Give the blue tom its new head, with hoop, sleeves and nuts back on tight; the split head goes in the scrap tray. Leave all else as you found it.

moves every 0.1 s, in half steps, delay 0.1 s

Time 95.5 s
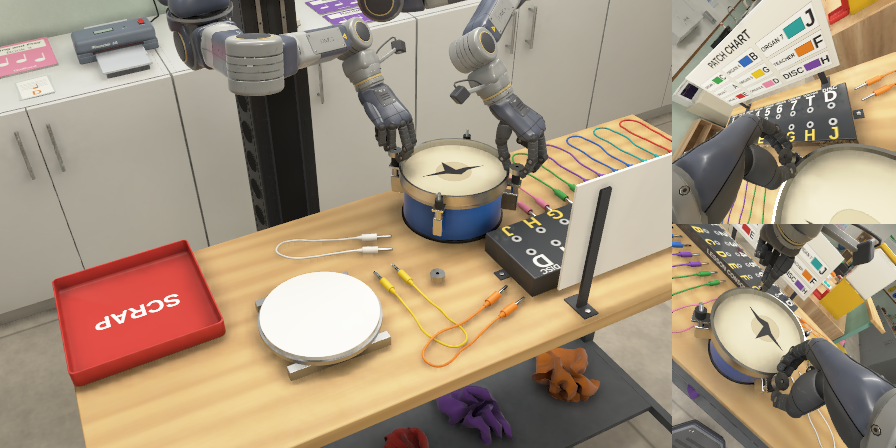C537 R518684552500600501539500408029t515525624i523570625m506569625r490540566l479539559e464614515 L574684529499600500409500541019t515470624i524436625m506435625r490457555l478458551e589619608

R497498503498560501500e547474539 L498498501502440499500
L497498503502480499500
hold
L500498503500500500500
Lt501484495m500507498
hold
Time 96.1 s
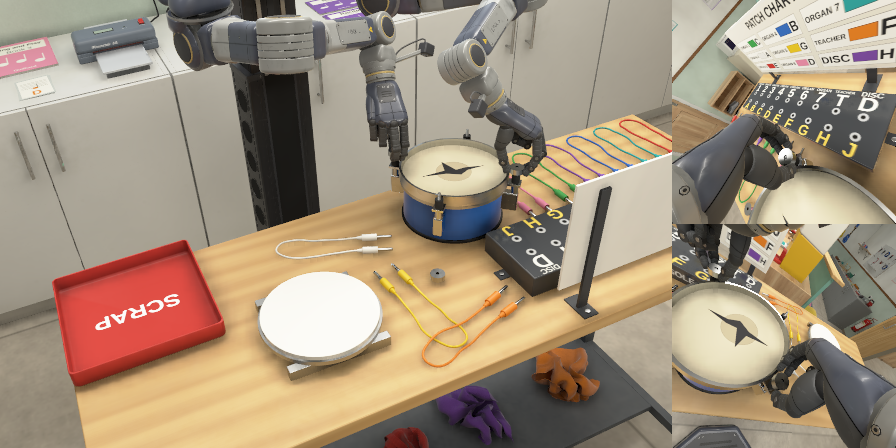C537 R518684552500600500514500401029t515525624i523570625m506569625r490540566l479539559e470611520 L574684529500600500401500516019t515470624i524436625m506435625r490457555l478458551e587620600

R500500503
hold
hold
R498498501500496500500i500498500m500499500 L497498503500504500500t501485495m500506497
R498498501500488500500t500509500i500490500m500490500 L497498503500512500500t500493498i499503499m500503499
R497498503500462500500t500510500i500488500m500488500 L500498503500538500500t500501500i500499500m500499500
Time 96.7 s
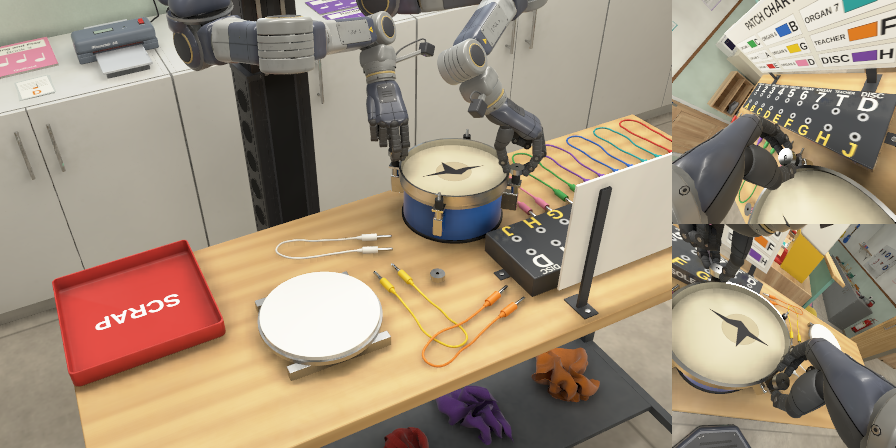C537 R518684552500600500517500401028t515525624i523568625m506568625r490540566l479539559e470611519 L574684529500600500402500518019t515470624i524436625m506435625r490457555l478458551e587620601

R497500503500434500500t500510501i500494500m500498500e447482469 L500498503500568500500t500502500i500498500m500498500
R497500503500410500500t500503499i500500499m500498498 L498498504500592500500t499502500i500497500m500497500e523498588
R495500504500396500500t501510496i499497498m500494496r500501498l500501498 L498498504500604500500t499503500i500496500m500496500
R496500501500400500500t501515494i499493497m500490496r500500497l501500497e390494458 L497498503498600501500t499503500e512502590
R494500500502414499500t500515495r500500497l501501497 L497498500498588501500e505490570
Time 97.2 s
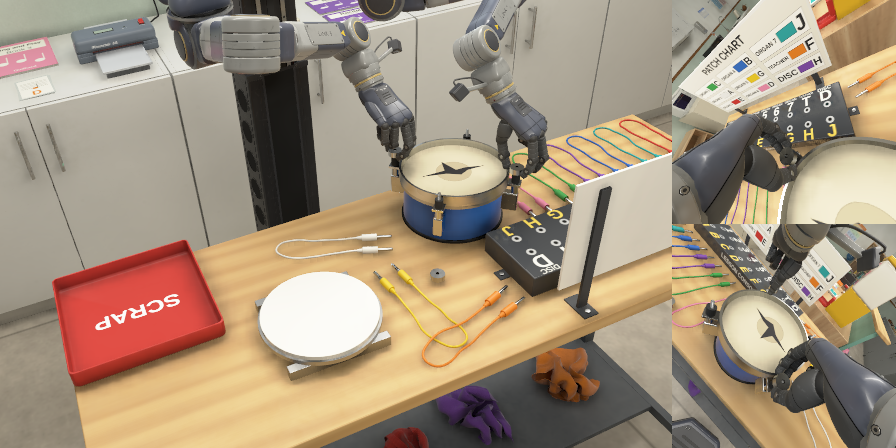C537 R518684552499600500579501438019t516530624i524563625m506565625r490540565l478539558e448607509 L575684530500600501439499579028t515474625i524432625m506431625r490457555l478458551e592620623

R494498500502422499500t499516495i499492498m500490497r500500497l501501498 L497498500497580500500t500501500
R496498498502430499500r500500497l501500498e430494489 L497496500497570500500t500501500r500501502l500501501
R497498500500438500500r500500497l500500498e454476502 L498496501498562501500r500502504l501502503
R496500498500444500500i498493498m499490496r500500497l500500498 L498498501498558501500r500503505l501502505
R496500498500444500500e479496500 L498500501498556501500r500501506l500501503e503542500
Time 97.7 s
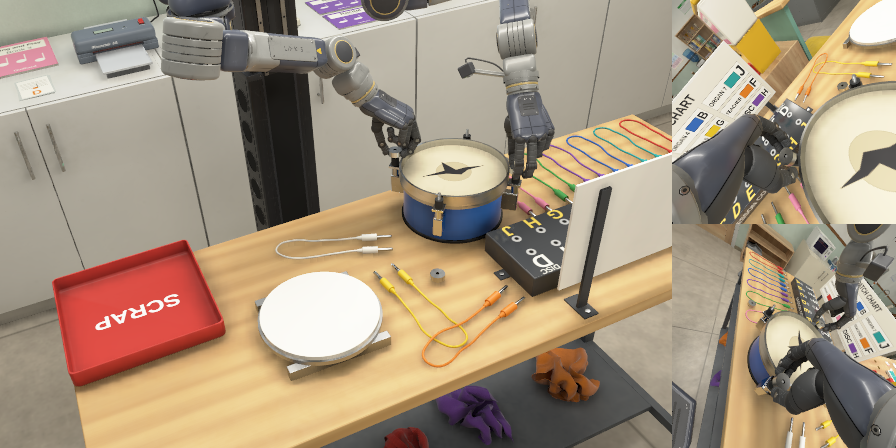C537 R518684552499600499600501501018t516530624i524561625m507564626r490540560l479540554e432604507 L574684530500600501502499600030t515476625i524431625m506430625r490459558l478460553e593625632

R497498497500444500500r500501497l500501498e475538487 L498500501499558498500e501534489
R497500497502444499500e476580478 L497498500499558498500r500499503l500500502
R497498497503442500500 L496498498500558500500r500500502
R499498498501442502500t498517495i499493498r500501499l500501499 L497498500500558500500r500500502
R500500497501432502500 L498500501502568499500l501500502e496526446
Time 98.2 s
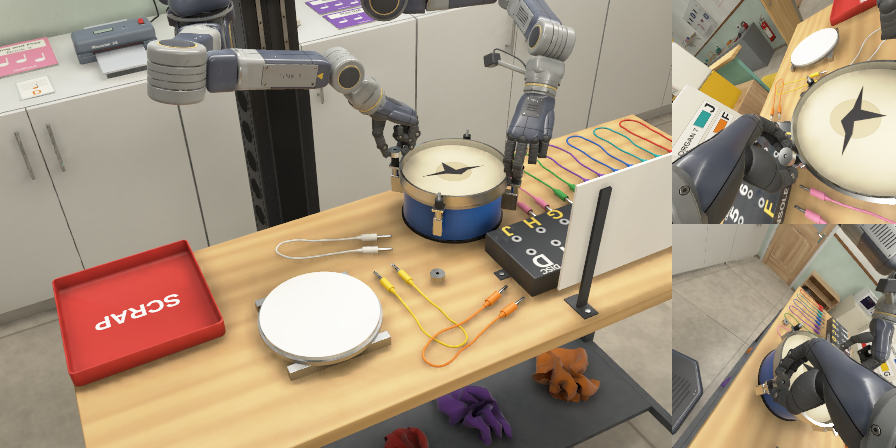C537 R517684552500600500586500552018t517530624i523562625m506564625r490541557l478541552e428620503 L574684530499600500553500585031t515476625i524431625m506430625r490459564l478461557e593634627

R500500497500416500500 L498500501500584497500r500501501e493510427
R500500497500402500500t497516495m500491497r499502499 L500500500499598498500
R500500497500392503500e590538512 L502500499500608500500l500500501e473498386
R502500499500384503500 L500500500502616499500
R502500499498380501500e617502534 L500500500500620497500e447472374
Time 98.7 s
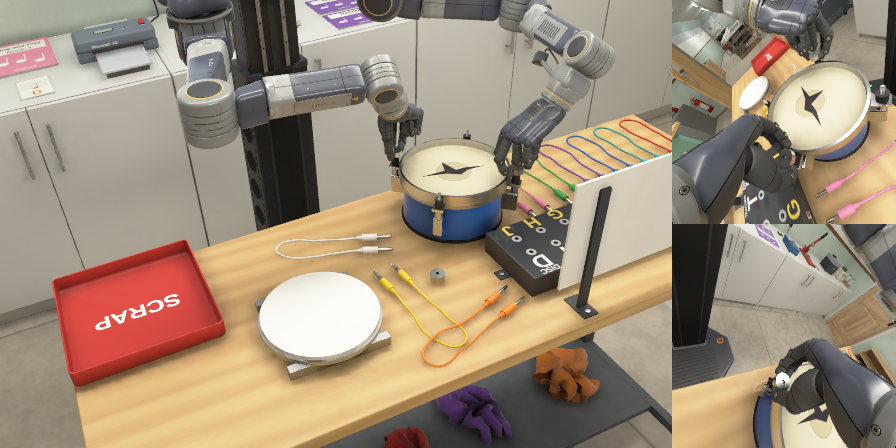C537 R517684552500600500516500599018t517530624i524562626m506564626r490543556l478542551e446633505 L575684530500600500599500514031t515476625i524431625m506430625r490460566l479461559e587635601

R501498502500392500500t496516495 L497498500500608500500
R501498502500434503500 L498496501502564499500
R501498502500476503500 L500498503502522499500
hold
hold
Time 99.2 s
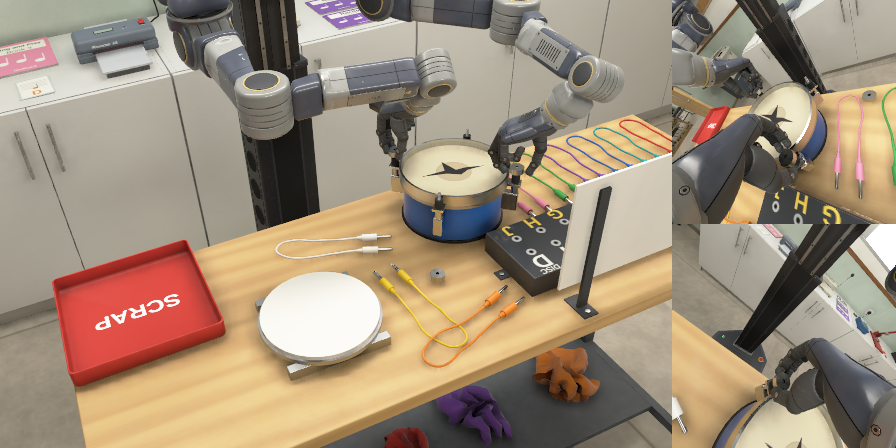C537 R517684551500600501454500589018t516530624i524562626m506565626r490543556l478542551e460633511 L575684529499600500588501453031t515476625i524431625m506430625r490460566l479461559e580632586

R503500503498504501500t497511496i499495498m500493497 L498500501500496497500t500494500i500505500m500505500
R501500504500514500500t499503499i500498499m500498499e495498497 L498500501500488497500t500487500i500512500m500512500
R500498503500540500500t500499500i500501500m500501500 L500498503500462500500t500492500i500507500m501507500
R500498503498568501500t500498500i500502500m500502500e439502476 L500500506500432500500t500495498i499501499m500501498e535512562
R500500503498594501500t500497500i499503500m500503500e413500469 L501502504499406498500t502489496i498502498m500503497r500500497l500500497
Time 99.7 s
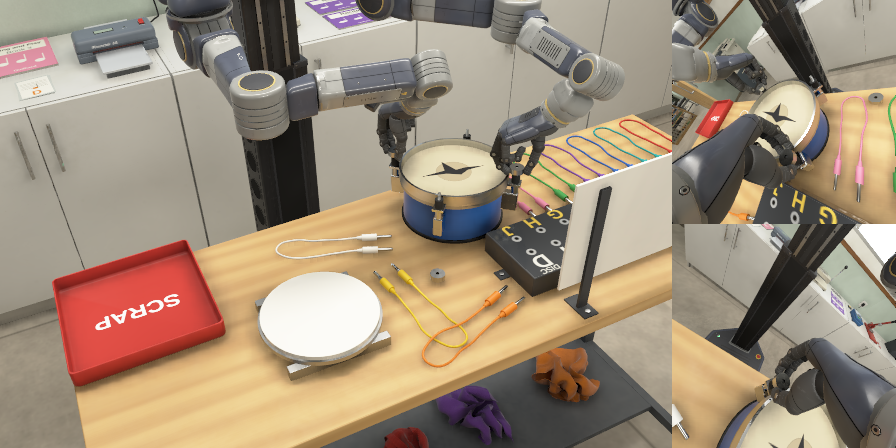C537 R517684551500600500474500596021t516529624i524564626m507567626r490543556l478542551e453633507 L575684529500600500596500472020t514472625i524437626m507435627r490460566l479461559e584633594

R500500503500610500500t500496500i499505500m500503500e399494471 L500500503499390498500t503484494i499505497m499507496l501500497
R497498503502614499500t500496500i499505500m500503500r500499502l500500503e400480478 L497498503498386501500i499507498m500509497r500500497
R495498504502610499500t500498500i500503500r500498506l501498505 L497496503498388501500t502487496r500500497l501499498
R495498504502594499500t499499500m500500499r500499504l501497504e439446497 L497496503500404500500t501487496l500500498e513494586
R497498503502576499500r500498506l501498504 L498496501499424498500r500500497l500500498
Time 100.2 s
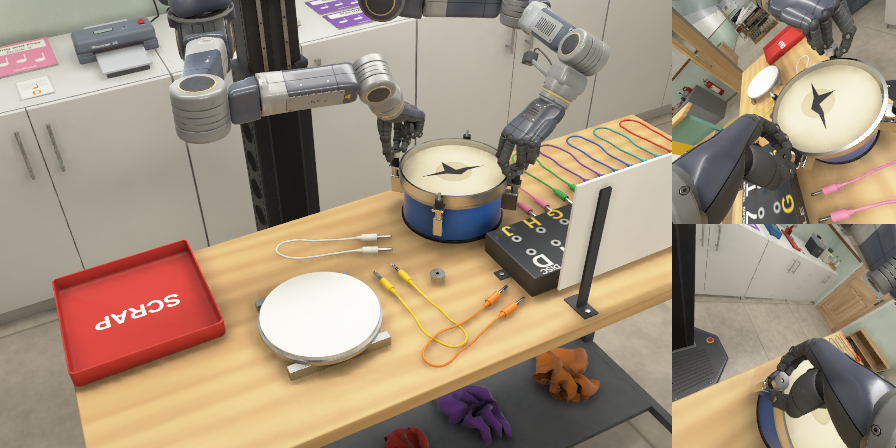C537 R518684552500600500566501575031t516524624i523570626m507570626r490542560l478540555e430624503 L575684530500600501576500565019t515469624i524436625m507434625r490460562l479460556e593635622

R498498501500566500500r500499505l500499504e488420510 L498496501497434500500r500500497l500500498e504460547
R498498501500564500500r500499503l500500503e505396522 L498496501497436500500
R498500504500562500500r500500502e517416523 L498496501500438500500r500499498l500499498
R497500505502558499500e515470511 L498496501500442500500
R498498504502556499500e513522494 L498498501500442500500
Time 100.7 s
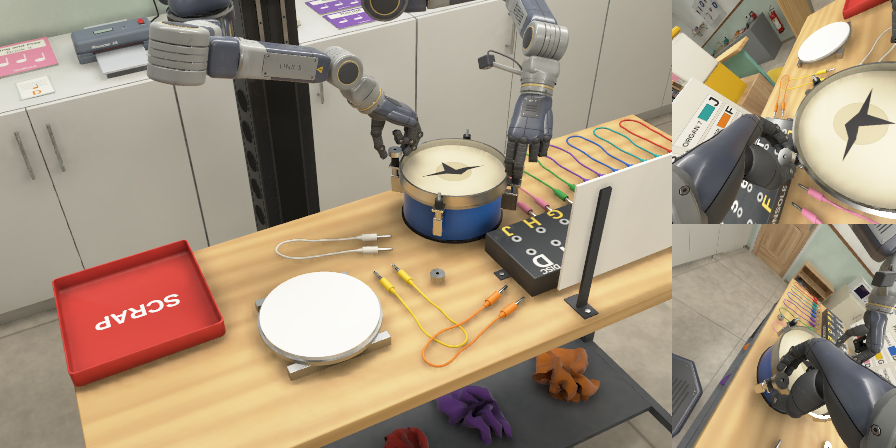C537 R517684552499600499597501523031t515524624i524570626m507570625r490540565l478539559e430605507 L574684530500600500525500597019t515469624i524436625m507434625r490460558l479460552e593622631

R498498501502554499500e514552485 L498496501500456500500r499499499l500499499
R500498500499538498500 L498496501500478500500
hold
Lr500499499
hold
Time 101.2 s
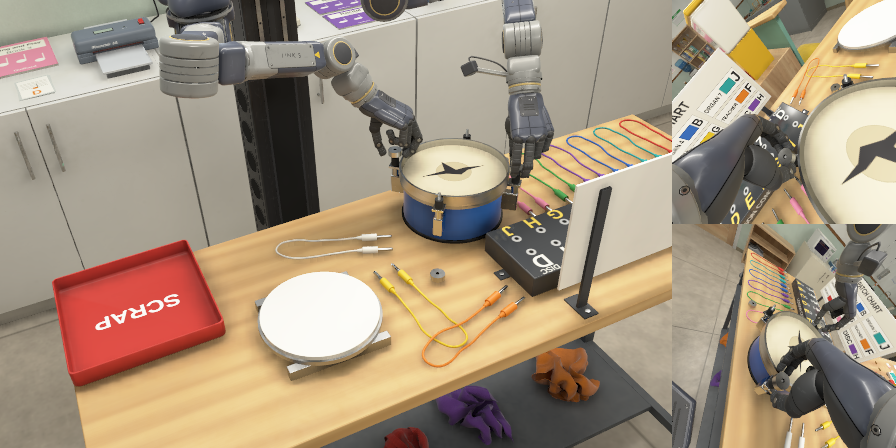C537 R517684552500600500600500491031t515524624i524570626m507570625r490540566l478539559e433611505 L574684530499600500499500600019t515470624i524436625m507434625r490459557l478458551e592615631

R498498501500502500500
R498498501500520500500 L498496501502496499500
R498500501500544500500 L498496501500488497500e500500494
R498500501502570499500 L498496501499470498500e502510493
R498498501502590499500 L497496500500452500500e503510485
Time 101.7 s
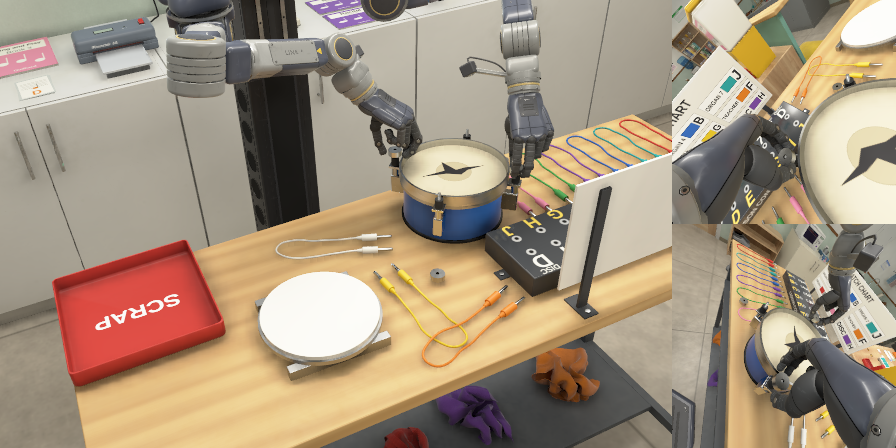C537 R517684552499600500595501469031t515524624i524570626m507570625r490540566l478539559e441612506 L574684530501600500493500600019t516470624i524436625m507434625r490458556l478458551e592616630

R500498503499594498500 L497496500502434499500e505528469
R500498503498590501500 L499496498500418500500
R498500501498592501500 L499496498500408500500
R497500500500596500500e586500550 L499496498499402498500
R496500501500574500500e558482543 L500496500499398498500
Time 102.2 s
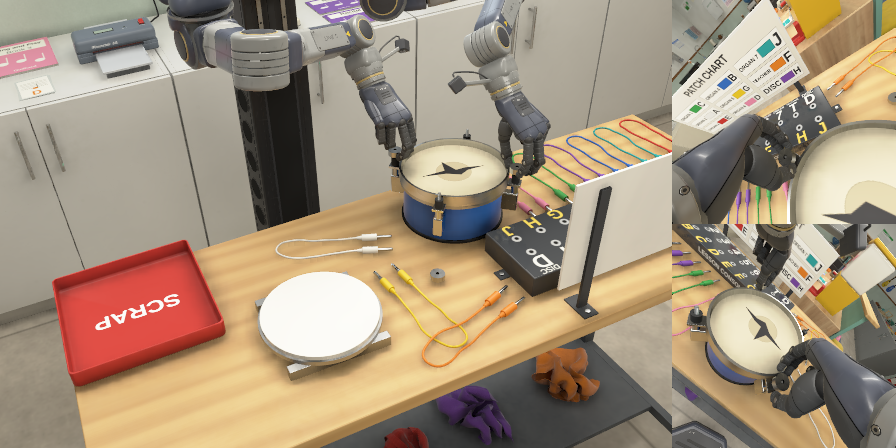C537 R518684552500600500538500407031t515524624i524570626m507570625r490540566l478539559e467614516 L574684529500600500429500571019t516470624i524437625m507435625r490458556l478458551e591619615

R498498501500534500500 L498496501500398500500e470496397
L498496501502424499500
L498496501502464499500
hold
hold
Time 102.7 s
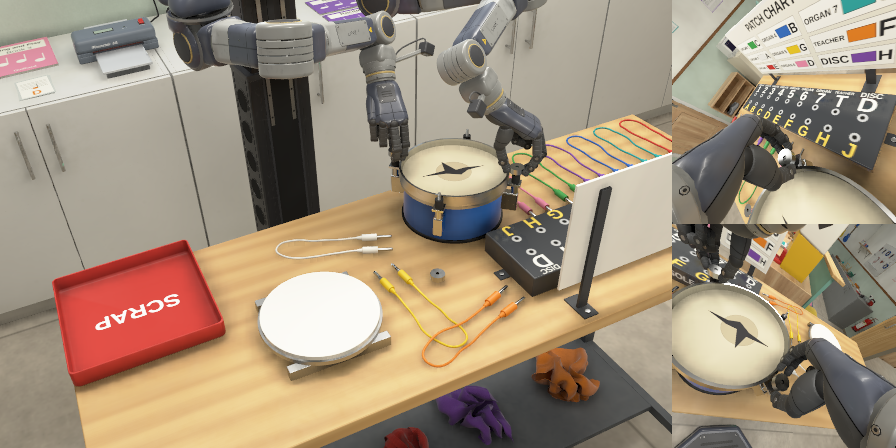C537 R518684552501600500514500401031t515524624i524570626m507570625r490540566l478539559e470613519 L574684529500600500401500515019t515470624i524437625m507435625r490458556l478458551e587619600

hold
Ri500499500 L497496503i499504498m499507497r500499500
R497498503500496500500t500509500i500490500m500491500 L497496503502504499500t501493498i500502499m499503498
R497498503500488500500t500512500i500488500m500488500 L498496501500514500500t500501500i500500501m501500500r500501500e501490507
R496500501500462500500t500511500i500494500m500489500 L498496501500540500500t500502500i500499500m501499500r500501500
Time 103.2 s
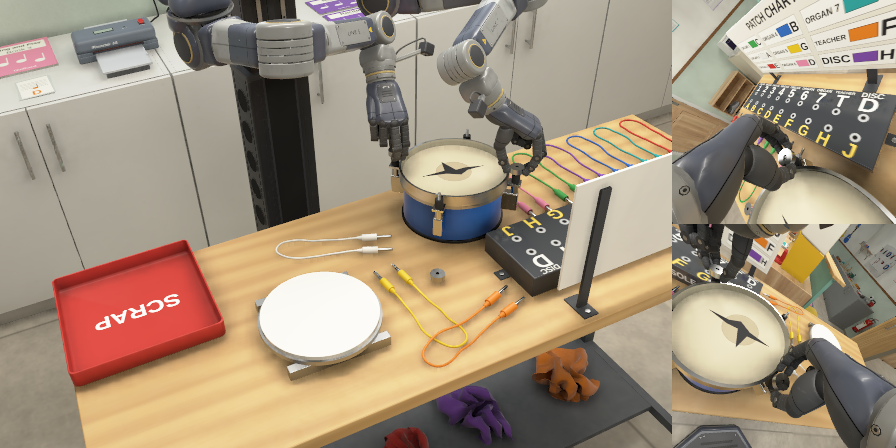C537 R518684552500600500517500401022t515528624i524565626m507566626r490540566l478539559e469612519 L574684529501600500402500518020t516471624i524436625m506435625r490457556l478458551e587618601

R497500503500432500500t500503499i499499499m499498499 L497496503500568500500t500502500i500497500m500497500
R497500503500408500500t500510497i499496498m499496497r500500498l501500498e417482458 L495498504500592500500t499503500i500496500m500496500e524496590
R496502501500396500500t500516494i499492497m499493495r500500497 L498500504500606500500i500497500
R494500500499402498500t500516494m500492496r500500497l501501497e390490460 L497498503500600500500i500498500r500500502l500501501e512494590
R494498500499414498500t499518494i499491497m500490496r500500497 L496498501500586503500i500498500r500500504
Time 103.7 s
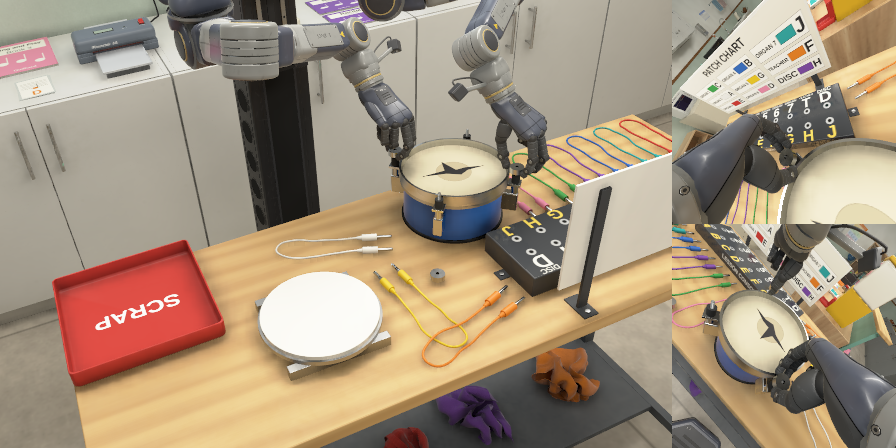C537 R518684552499600500579501438018t517530624i524562625m506565625r490540563l479539557e448609509 L575684530501600501440500580028t515475624i524432625m507431625r490458556l478458551e592617623

R494498500500420500500t499517495r500500497l501500498e412496481 L497498500500578503500r500501503l501502505e503506550
R496500498500426500500r500500497l500500498 L497498500498574501500r500501506l501501504
R496500498500430500500r500500497l500500498e446478499 L498498501497570500500
R496498498502434499500 L498498501497566500500m499500500r500500504l500500502
R497498497502438499500t498517495r500501497l500501498 L498498501500562500500
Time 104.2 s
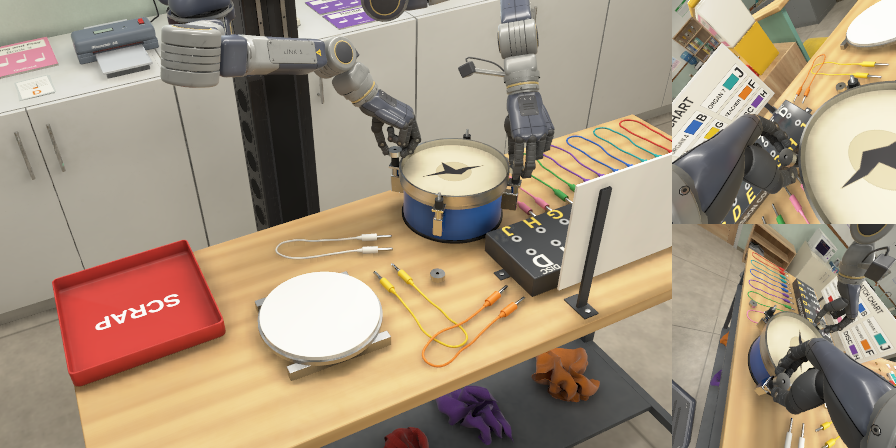C537 R517684552499600499600501505018t516530624i524562625m506565625r490540559l479540554e431606506 L574683530500600500506500600030t515476624i524431625m507431625r490460564l479460556e593624632

R497498497502440499500e479526491 L497498500500560500500r500500502l500500502
R497498497502440499500 L497500500500562500500l500500502
R497498497500438500500i498492498r500501499l500501499 L498500501502564499500
R499498498500434500500e510580487 L497500500500566497500e496522453
R500500497500420500500 L497500500499580498500
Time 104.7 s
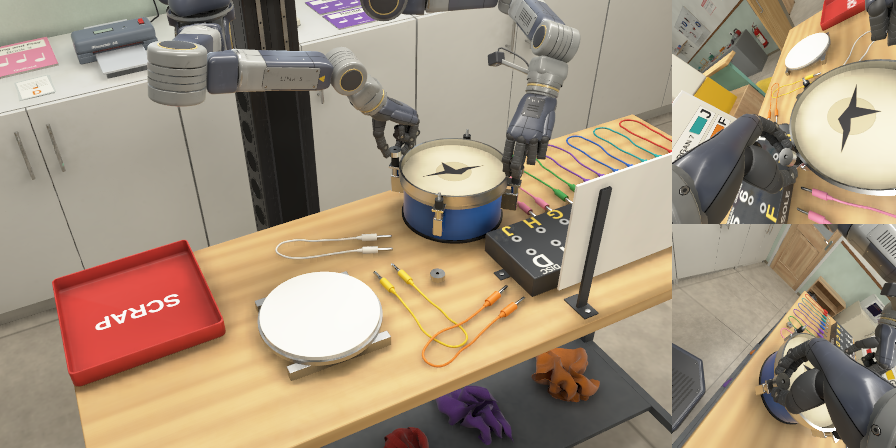C537 R517684552500600500581500558018t516530624i524562625m506565625r490541557l478541552e429620503 L575683530500600500560500580030t515476624i524431625m506431625r490460566l478461559e593635624

R500500497500406500500r500502499l500500499e554566501 L498498501500594500500e487510411
R500500497500396500500 L500500500502604499500e478492392
R502500499500388500500 L500500500502610499500e466476381
R502500499501386502500 L500498500502614499500
R502500499500386500500 L500498500502614499500e441474382
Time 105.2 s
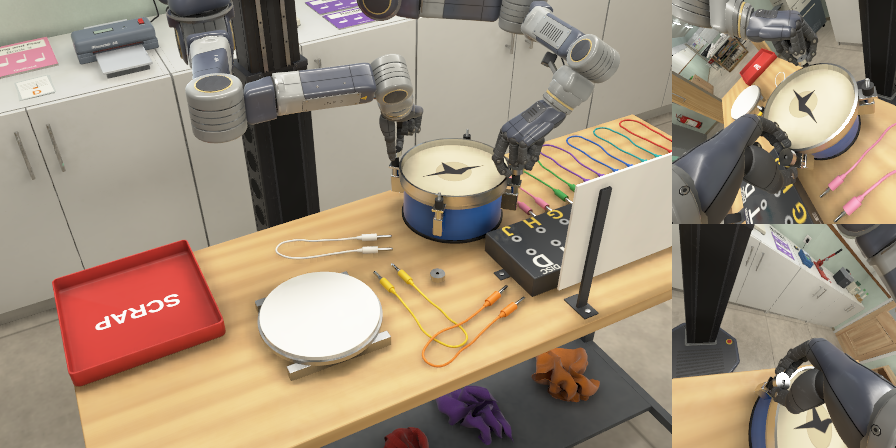C537 R517684551501600500502500600018t516530624i524562626m506565626r490543556l478542551e450631506 L575684529500600500600500500030t515476624i524431625m506431625r490460566l478461559e586633597

R501498502500416500500 L498498501502584499500
R501498502498460501500 L498496501500538497500
hold
hold
R500498503500502500500t497516495
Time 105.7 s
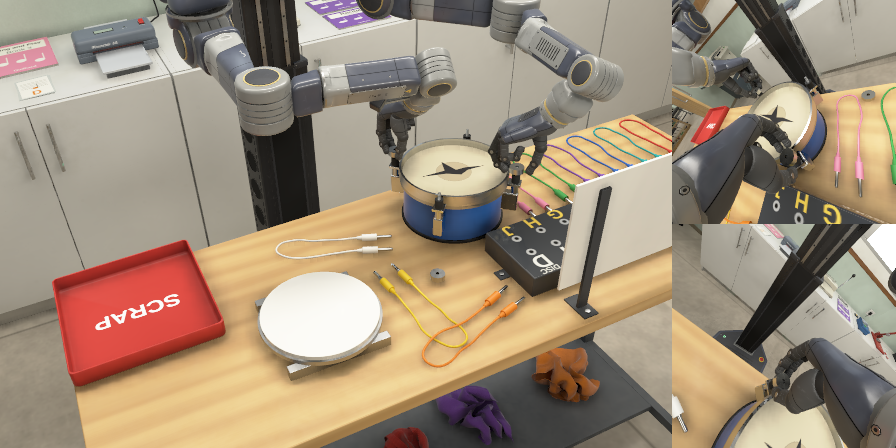C537 R517684551500600500454500589018t516530624i524562626m506565626r490543556l478542551e460631511 L575683529500600500588500453030t515476624i524431625m506431625r490460566l478461559e580631586

R500500503500504500500t498508498i499496499m500495498 L498500501500496500500t500491500i500509500m500509500
R500500503500512500500t501500500i500501500m500501500 L497500503500488500500t500488500i500512500m500512500
R500498503500540500500t500499500i500502500m500502500 L498500504500466500500t500492500i500508500m500508500
R500500503500568500500t500497500i500503500m500502500e442506476 L500500503500440500500t501495498i499500499m500499499r500500499
R498500501500594500500t500497500i500503500m500503500 L501502504499412498500t503488496i498502498m500502497r500500497l501500498e542520585
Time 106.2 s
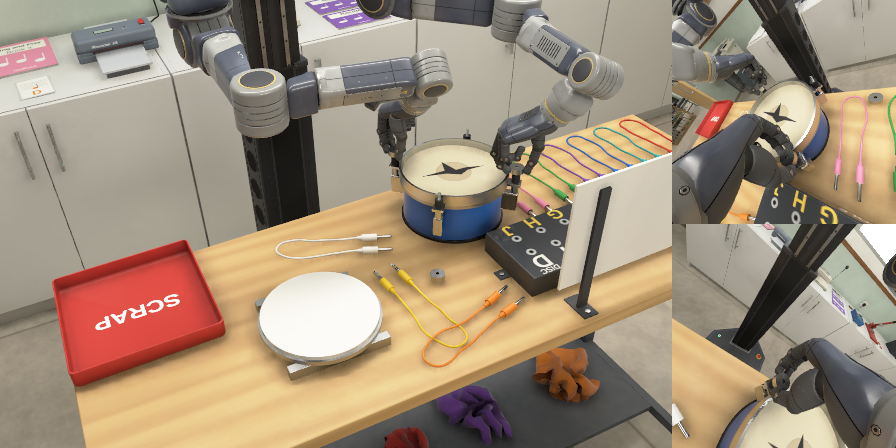C537 R517684551500600500474500596022t516528625i524564626m506567626r490543556l478542551e453632507 L574683529500600500595500469020t514472625i525437626m506437627r490460566l478461559e584633593

R498500501500610500500t500496500i500506500m500504500r500498502l501499502 L498502504499390498500t504484494i498505497m500505496e547516613
R497498503502614499500m500502500r500499504l500499503e397480478 L497500505498386501500i499507497r500500497l501500497
R495496504502610499500i499502500r500498507l501498506 L495498504498390501500t503484495i499510497m500509497r500500497
R495496504502594499500l500499504e439442497 L495498504498402501500r500500497l500500498
R497498503502578499500r500500504 L495496504498418501500r500500497l500500498
